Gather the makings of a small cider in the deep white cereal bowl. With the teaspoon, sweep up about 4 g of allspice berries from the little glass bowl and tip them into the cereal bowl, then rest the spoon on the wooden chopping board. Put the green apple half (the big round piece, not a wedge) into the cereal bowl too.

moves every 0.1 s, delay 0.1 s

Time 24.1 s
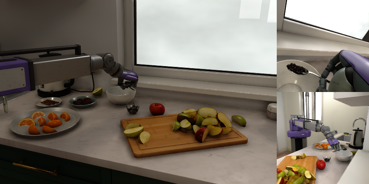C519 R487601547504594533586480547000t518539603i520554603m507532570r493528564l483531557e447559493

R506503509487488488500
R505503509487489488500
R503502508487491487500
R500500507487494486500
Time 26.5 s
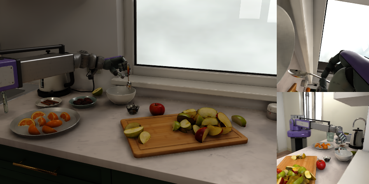C519 R488584542576547455561475575000t518540603i520554603m507532570r492529564l482531557e422562520

R516505451499515499500
R516510451499515499500
R515516455499513499500
R514519459499511499500
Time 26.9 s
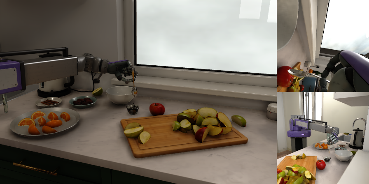C519 R495586523566545440574475563000t518540603i520554603m507532570r492529564l482531557e428564513

R511517468499509499500
R507512477499506500500
R504506487500504500500
R501502494
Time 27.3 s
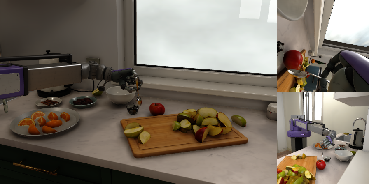C519 R498592512560544433579475555000t518540603i520554603m507532570r492529564l482531557e433570507

hold
hold
hold
R491502497502502500500
R481505495506504501500
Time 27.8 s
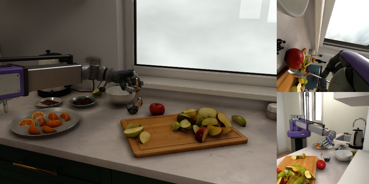C519 R499593511559544433580475554000t518540603i520554603m507532570r492529564l482531557e434571507

R467511492511507501500
R457515490515509501500
R451517491518511502500
R452516494518512502500
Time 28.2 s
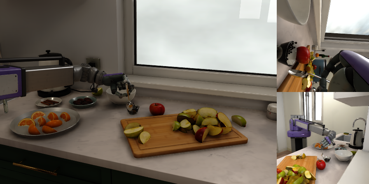C519 R486598509553555435585469543000t518540603i520554603m507532570r492529564l482531557e425572505

R457515497518513502500
R462515497518513502500
R469513494519512502500
R477511489519512502500
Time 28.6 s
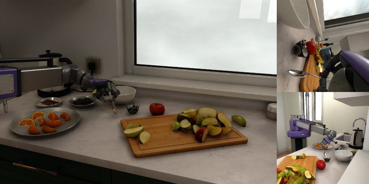C519 R469605507541571443591463520000t518540603i520554603m507532570r492529564l482531557e413573505

R484510486518512503500
R488510484518512503500
R490510484518512502500
R491509484518512502500
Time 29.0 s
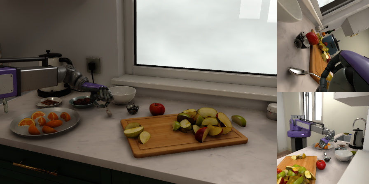C519 R463610503531584456593464497000t518540603i520554603m507532570r492529564l482531557e410572500

R492510485518512502500
R494511486519512502500
R495512487519512502500
R495511488518512502500
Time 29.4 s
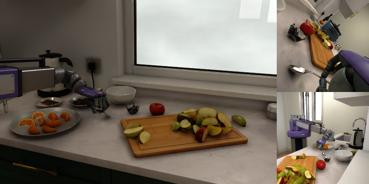C519 R460615498524594474592470474000t518540603i520554603m507532570r492529564l482531557e410571493

R496511490515510502500
R497511490512508502500
R498511492507505501500
R498511493
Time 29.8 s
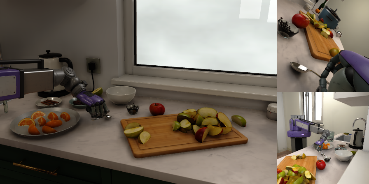C519 R458620495519598490588479457000t518540603i520554603m507532570r492529564l482531557e411572486

R499509496501501500500
R500506497t501506497
R500502498r500500499
hold
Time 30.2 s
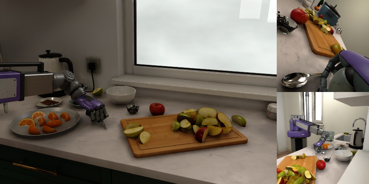C519 R458623494518598491587479456000t518541603i520551602m507532570r492529564l482531557e411575485

Ri501496497
hold
hold
R500497499500498500500t500503498i499497498m500501502r500500501l501500502
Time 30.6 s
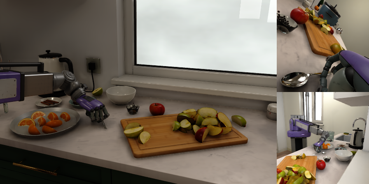C519 R458623494518598491588479456000t518542603i522551601m507532570r492529564l482531557e411575485

R500494499500495501500t500497500i498503500m500502509r500501506l501500506
R501492499500491502500t500492502i498509502r499502512l500501508
R502491500501486504500t499492502i498511503m499502512l500501508
R503493501501482505500t500494501i498508502m499503510r499501506
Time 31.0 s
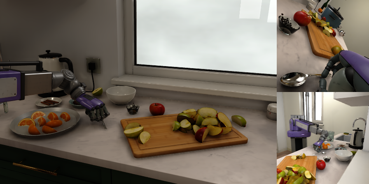C519 R458621494517598492591481463000t518536604i520557603m507534578r492530573l482531563e411573484

R504496501501480505500t500498500i498503501r500501503l500501506
R504498501501479505500r500501502l500501502
R504498502501479505500l500501502
R504498502501480505500l500501502
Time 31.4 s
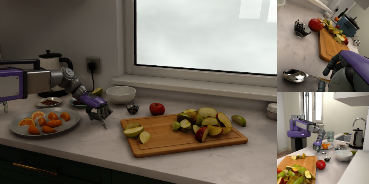C519 R459620495512599496599488488002t518533604i518563604m506536587r491531578l482532568e412570476

R504499502501480505500l500500502
R504501501501481504500
R504502501501482504500
R502505500501485504500
